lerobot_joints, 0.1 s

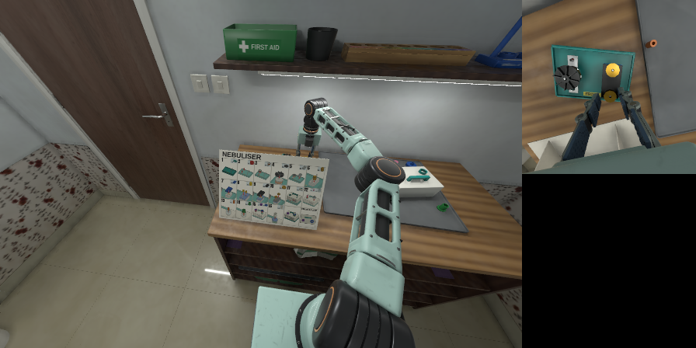R joints 27 89 98 58 -94 97 34, 681 23 100, 0 0 -100, -4 -100 0, 39. Torso joints 392. Base. Camera 0 146 690, 69 9 -72, 13 -99 0
{"j1.pos": 26.7, "j2.pos": 89.3, "j3.pos": 98.4, "j4.pos": 58.4, "j5.pos": -93.6, "j6.pos": 97.3, "j7.pos": 33.8, "grip.pos": 28, "t1.pos": 392.2, "forward.pos": 0.0, "left.pos": 0.0, "turn_left.pos": 0.0}

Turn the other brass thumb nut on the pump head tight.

{"j1.pos": 26.7, "j2.pos": 89.2, "j3.pos": 98.1, "j4.pos": 58.2, "j5.pos": -93.4, "j6.pos": 97.1, "j7.pos": 7.6, "grip.pos": 28, "t1.pos": 393.4, "forward.pos": 0.0, "left.pos": -0.2, "turn_left.pos": 0.0}
